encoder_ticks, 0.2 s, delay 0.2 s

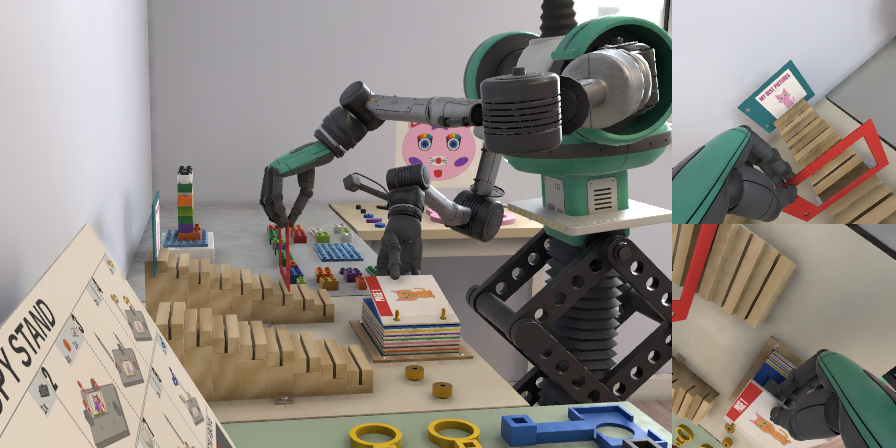R joints 10 14 -42 122 29 -76 142, 358 111 82, 15 96 -24, 16 -26 -95, 0, tips 16 40 125, 21 55 126, 4 53 126, -12 50 122, -28 49 109. L joints 86 43 -85 114 41 -74 71, 533 72 175, 10 -2 -99, -99 9 -10, 0, tips 15 -38 124, 21 -52 126, 4 -52 124, -13 -50 122, -28 -50 109. Torso joints 245. Base. Camera 664 1334 391, -17 -97 -17, -99 17 1
2167,2211,1570,3436,2374,1179,3665,0,16,40,125,21,55,126,4,53,126,-12,50,122,-28,49,109,3025,2540,1076,3348,2517,1211,2861,0,15,-38,124,21,-52,126,4,-52,124,-13,-50,122,-28,-50,109,245,0,0,2048

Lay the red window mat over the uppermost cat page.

2226,2161,1558,3404,2362,1024,3737,7,16,35,125,21,60,126,4,59,126,-12,55,122,-28,56,109,3085,2618,1151,3329,2805,1152,2688,0,16,-52,119,21,-43,122,4,-51,123,-13,-48,121,-28,-50,109,245,0,0,2048
